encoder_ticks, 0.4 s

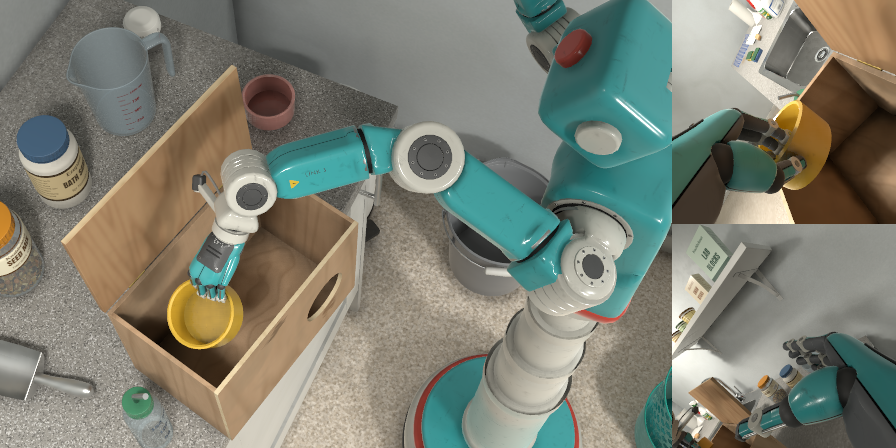R joints 39 34 14 106 86 -63 69, 390 -177 384, 18 97 13, 98 -18 -2, 63, tips 10 -8 81, 14 69 82, 3 70 83, -8 70 80, -19 69 68. L joints 117 -13 116 60 -147 -59 48, 429 311 265, 0 0 -100, -18 -98 0, 2, tips 10 -24 82, 15 -37 83, 3 -34 83, -9 -34 80, -18 -41 72. Torso joints 484. Camera 90 702 1374, 19 -42 -89, -91 -42 1
2489,2429,2203,3253,3027,1329,2835,63,10,-8,81,14,69,82,3,70,83,-8,70,80,-19,69,68,3377,1895,3370,2735,373,1381,2595,2,10,-24,82,15,-37,83,3,-34,83,-9,-34,80,-18,-41,72,484

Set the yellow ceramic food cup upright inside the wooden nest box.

2491,2430,2202,3253,3026,1329,2836,63,10,-8,81,14,69,82,3,70,83,-8,70,80,-19,69,68,3361,1942,3555,2760,271,1495,2645,0,9,-41,73,14,-28,79,3,-32,81,-8,-30,78,-19,-40,72,484
